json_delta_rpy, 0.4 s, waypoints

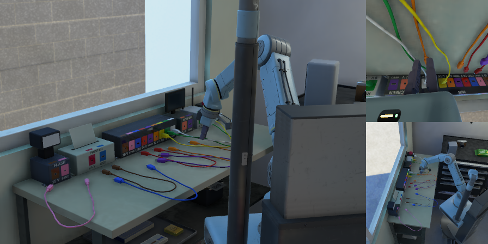R 628 123 41, 13 22 -97, -86 51 0, 13. Base. Camera -1134 526 651, 94 -17 -29, -18 -98 1

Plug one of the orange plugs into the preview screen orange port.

{"arm": {"position": {"x": 4.1, "y": 11.5, "z": 20.0}, "rotation": {"roll": 0.0, "pitch": 0.0, "yaw": 5.8}, "grip": 0.27}}
